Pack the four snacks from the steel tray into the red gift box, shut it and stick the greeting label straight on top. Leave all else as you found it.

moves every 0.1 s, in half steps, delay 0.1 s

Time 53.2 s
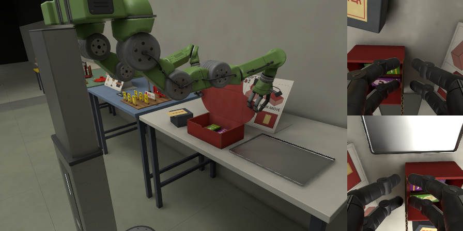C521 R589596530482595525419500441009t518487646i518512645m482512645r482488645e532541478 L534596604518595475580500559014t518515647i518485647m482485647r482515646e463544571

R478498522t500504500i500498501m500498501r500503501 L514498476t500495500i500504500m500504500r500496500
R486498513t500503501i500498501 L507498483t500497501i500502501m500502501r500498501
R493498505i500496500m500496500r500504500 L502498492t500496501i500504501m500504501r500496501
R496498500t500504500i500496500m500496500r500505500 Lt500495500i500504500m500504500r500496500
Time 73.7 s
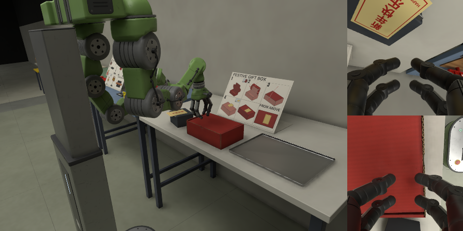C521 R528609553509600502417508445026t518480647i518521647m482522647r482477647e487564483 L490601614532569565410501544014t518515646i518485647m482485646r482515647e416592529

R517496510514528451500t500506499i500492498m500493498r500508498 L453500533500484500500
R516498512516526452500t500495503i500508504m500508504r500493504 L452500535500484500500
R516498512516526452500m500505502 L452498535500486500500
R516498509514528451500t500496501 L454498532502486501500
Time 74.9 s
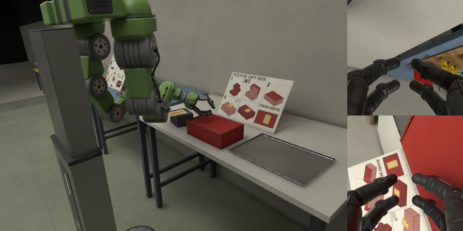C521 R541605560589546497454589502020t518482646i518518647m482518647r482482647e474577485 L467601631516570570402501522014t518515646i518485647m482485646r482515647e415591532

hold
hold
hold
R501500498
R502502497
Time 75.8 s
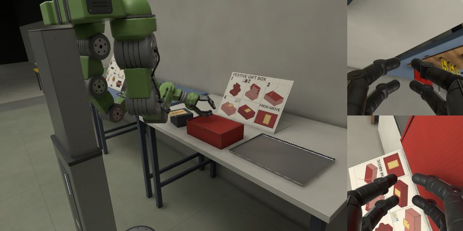C521 R541606560589545498455589502020t518482646i518518647m482518647r482482647e474577485 L467601631516570570402501522014t518515646i518485647m482485646r482515647e415591532

B498501504
B493504515
B485509530
R492496498 B477513544
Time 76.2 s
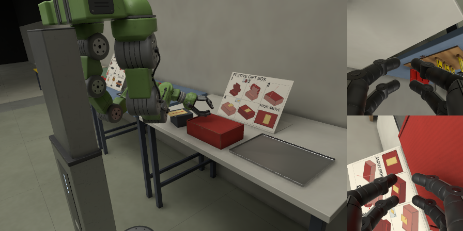C521 R539606562589546499454589501020t518482646i518518647m482518647r482482647e472577485 L463601632514570570402500520014t518515646i518485647m482485646r482515647e412591531

B470517556
B466519564
B464519569
B464519568
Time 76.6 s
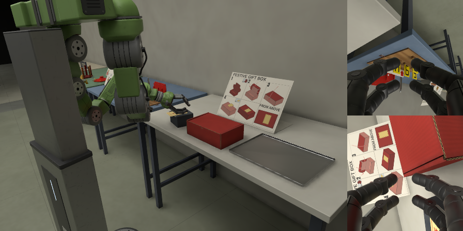C521 R508606577588545514455589494020t518482646i518518647m482518647r482482647e456578491 L422601634503570572400501504014t518515646i518485647m482485646r482515647e389591526

B467518564
B471515556
B477512545
B484509531
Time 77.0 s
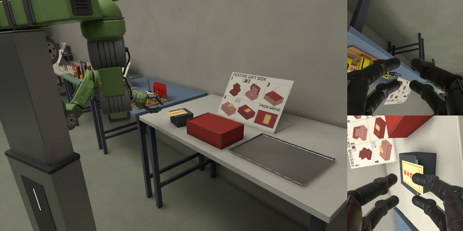C521 R466605589583545532458589484020t518482646i518518647m482518647r482482647e435577494 L370601626488570571402501483014t518515646i518485647m482485646r482515647e363591516

B493505515
hold
hold
hold
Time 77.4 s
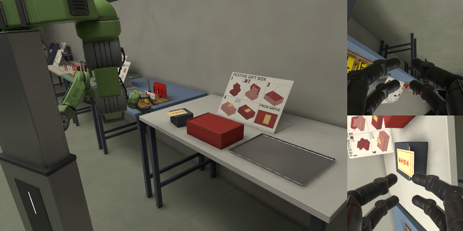C521 R457605590582545535458589483020t518482646i518518647m482518647r482482647e429577494 L360601623485570570402501478014t518515646i518485647m482485646r482515647e356591512

hold
hold
hold
hold
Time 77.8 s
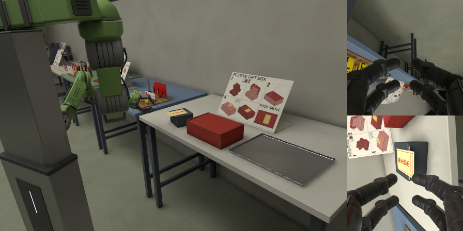C521 R458606590582545535458589483020t518482646i518518647m482518647r482482647e429577494 L361601624485570570402501478014t518515646i518485647m482485646r482515647e356591512

hold
R511508501
R519518504
R533536507
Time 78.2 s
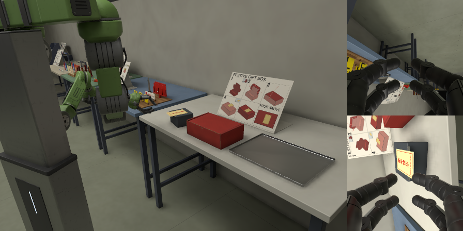C521 R459606591582545535458589483020t518482646i518518647m482518647r482482647e429577494 L361601624485570570402501478014t518515646i518485647m482485646r482515647e356591512

R547550511500502500500
R552556514
R549554514
R539540508
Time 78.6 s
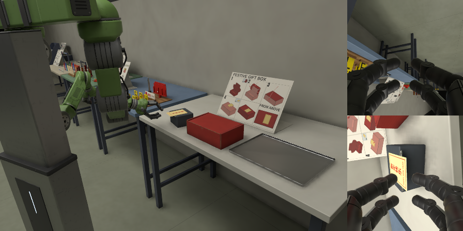C521 R469618594582545534458589483020t518482646i518518647m482518647r482482647e432579497 L361601624485570570402501478014t518515646i518485647m482485646r482515647e356591512

R523524504
R512510500
R504502498500500500500
hold
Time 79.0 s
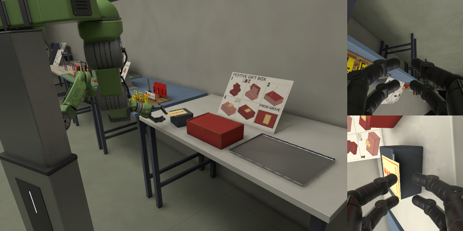C521 R474623595582545534458589483020t518482646i518518647m482518647r482482647e434579499 L361601624485570570402501478014t518515646i518485647m482485646r482515647e356591512

hold
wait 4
R498498499
hold
R501498498
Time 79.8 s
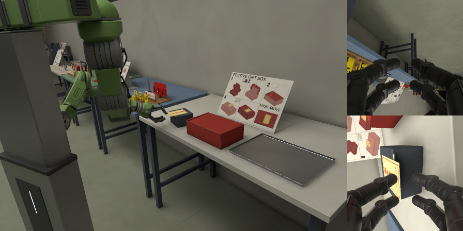C521 R474623595582545534458589483020t518482646i518518647m482518647r482482647e434579499 L361601624485570570402501478014t518515646i518485647m482485646r482515647e356591512

hold
R506500501t500501500i500497499m500498499r500503499
R513502505t500506498i500491497m500491497r500510497
R520504509t500504500i500497500m500496500r500503500
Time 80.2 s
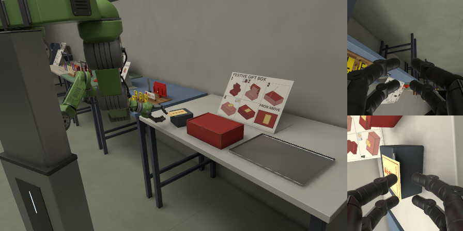C521 R474623596582545534458589483018t518483646i518516646m482517646r482484647e434579500 L361601624485570570402501478014t518515646i518485647m482485646r482515647e356591512

R525504509t500503499i500496499m500495499r500505498
R524500507t500499501i500502501m500502501r500498501
R522498506t500501499i500497499m500498499r500503499
R519496504t500505498i500492497m500492497r500508497
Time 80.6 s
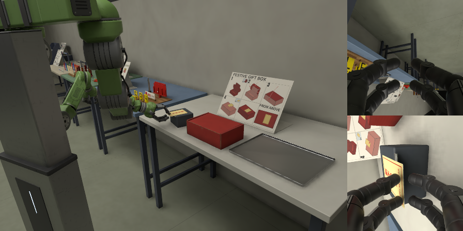C521 R479624598582545534458589483010t518486646i518512645m482512645r482489645e435578502 L361601624485570570402501478014t518515646i518485647m482485646r482515647e356591512

R511498501t500503501i500498501m500498501r500502501
R505498499i500499502m500499502r500501502
R503498499t500501502i500500503m500500503r500495503
Rt500504501i500497501m500504502r500496501
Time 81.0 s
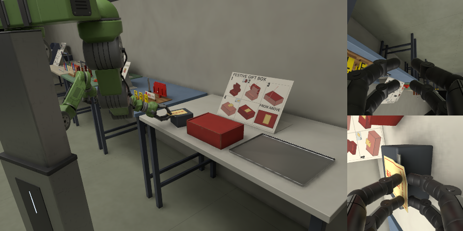C521 R481624599582545534458589483005t518489646i518510646m482510646r482491646e436578503 L361601624485570570402501478014t518515646i518485647m482485646r482515647e356591512

Rt500505500i500495500m500504501
Rt500505500i500495500
Rt500504498i500492497m500491497r500509497
Rt500508495i500485492m500482493r500516493
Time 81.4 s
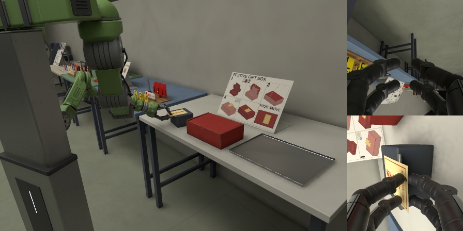C521 R481624599582545534458589483000t518493647i518508648m482513647r482487647e436578503 L361601624485570570402501478014t518515646i518485647m482485646r482515647e356591512

Rt500512492i500479487m500477489r500521490
Rt500513493i500481489m500484492r500516493
R500498496i500483490m500486493
R499494495i500483491r500515493
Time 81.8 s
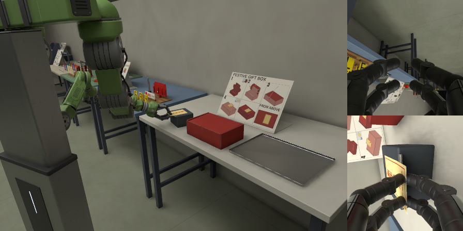C521 R482624600582545534458589483000t518493646i518505646m482506645r482493645e436578503 L361601624485570570402501478014t518515646i518485647m482485646r482515647e356591512

R494488494
R489480491
R485466489
R489452491
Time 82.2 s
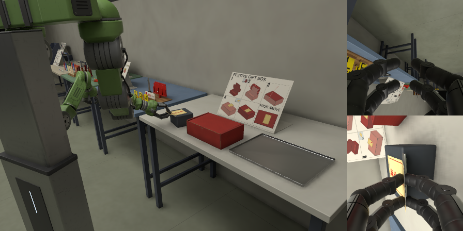C521 R481621599582545534458589483000t518493646i518504645m482505645r482494645e436578502 L361601624485570570402501478014t518515646i518485647m482485646r482515647e356591512

R493440496
R498432496500500500500
R509434489
R524442479500498500500
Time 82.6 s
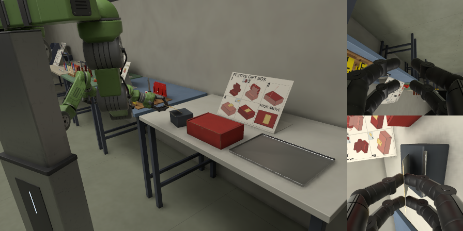C521 R479607598582546535458589482000t518493646i518504645m482505645r482494645e436577500 L361601624485570570402501478014t518515646i518485647m482485646r482515647e356591512

R540456465500496500500
R557472452501494498500
R573484440501492498500
R583492435500492500500
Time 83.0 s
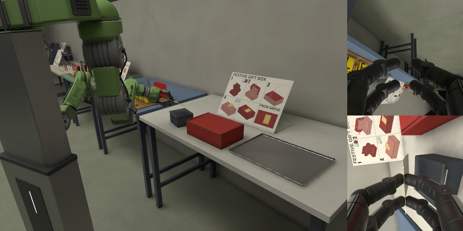C521 R487600591581546537458589481000t518493646i518504645m482505645r482494645e439579491 L361601624485570570402501478014t518515646i518485647m482485646r482515647e356591512

R587494432500492500500
R587496432501490498500
R585496431501490498500
R585494431501492498500
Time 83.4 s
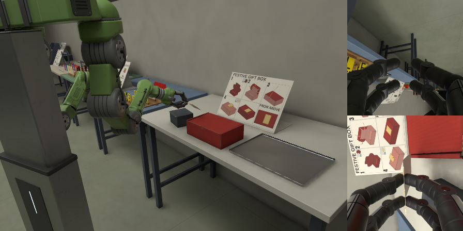C521 R508598576577546544460589477000t518493646i518504645m482505645r482494645e444583475 L361601624485570570402501478014t518515646i518485647m482485646r482515647e356591512

R585496431501492498500
R585496431500490500500i500485492
R584496433500490500500
R581496435501492498500
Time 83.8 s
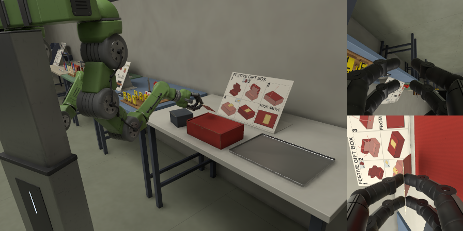C521 R527597561573546550462589474000t518493646i518504645m482505645r482494645e445585464 L361601624485570570402501478014t518515646i518485647m482485646r482515647e356591512

R566496445501494498500
R545496461500496500500
R525496480500498500500
R509498492
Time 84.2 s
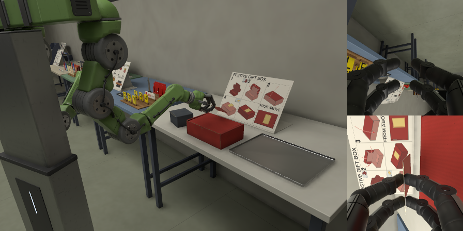C521 R539597552571546553463589473000t518493646i518504645m482505645r482494645e445584461 L361601624485570570402501478014t518515646i518485647m482485646r482515647e356591512

hold
hold
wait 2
R497500498
Rr500515492
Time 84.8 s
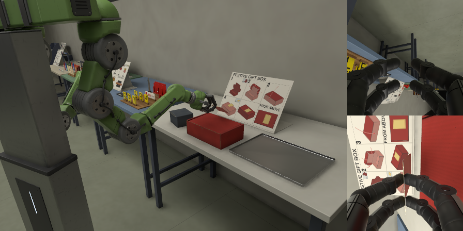C521 R540597551571546553463589473000t518493646i518504645m482505645r482494645e445584461 L361601624485570570402501478014t518515646i518485647m482485646r482515647e356591512

hold
hold
R495506497
R491516495500498500500
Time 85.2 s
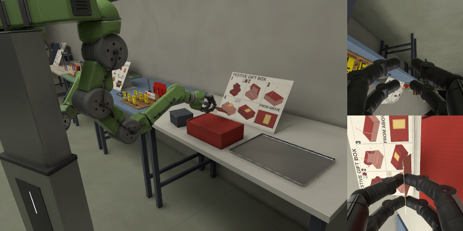C521 R540597551571546553463589473000t518493646i518504645m482505645r482494645e445584461 L361601624485570570402501478014t518515646i518485647m482485646r482515647e356591512

R486526492
R483534490
R486532492
R491526495
